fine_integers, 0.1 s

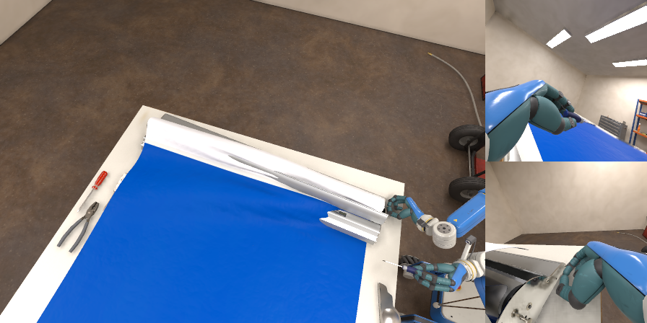R 720 -4 11, 77 7 -63, 9 -100 0, 0, tips 18 37 106, 19 53 107, 6 44 68. L 654 289 211, 97 17 -18, 6 -88 -48, 8, tips 14 -35 125, 24 -59 125, 7 -58 125. Base. Camera 1073 708 1161, 19 -49 -85, -91 -41 4
72014,-428,1124,-28016,-1286,-13363,0,1808,3674,10595,1901,5295,10744,643,4352,6815,65363,28921,21147,-21063,3527,-16723,801,1440,-3534,12456,2356,-5872,12492,673,-5797,12537,0,0,0

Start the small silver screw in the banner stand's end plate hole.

72425,-188,551,-28000,-1307,-13342,0,1796,3774,10567,1912,5176,10680,630,4347,6886,65371,28909,21144,-21060,3529,-16728,0,1540,-4334,12156,2244,-5289,12295,668,-5561,12432,1,1,0
